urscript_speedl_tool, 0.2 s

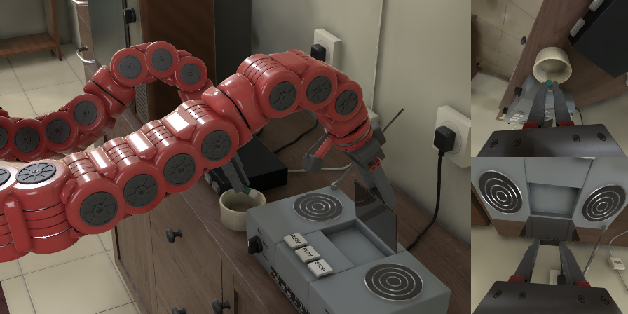R 234 665 1001, 43 88 20, -43 0 90, 40. L 1 752 1166, 41 87 -27, 46 6 89, 13. Camera 839, -1 51 86, 100 1 0

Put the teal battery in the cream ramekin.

speedl(in_tool([0.001, -0.006, -0.001, 0.00, 0.00, 0.00]), a=5) # right
rq_move(135) # right
speedl(in_tool([0.005, -0.001, 0.003, 0.00, 0.00, 0.00]), a=5) # left
rq_move(221) # left
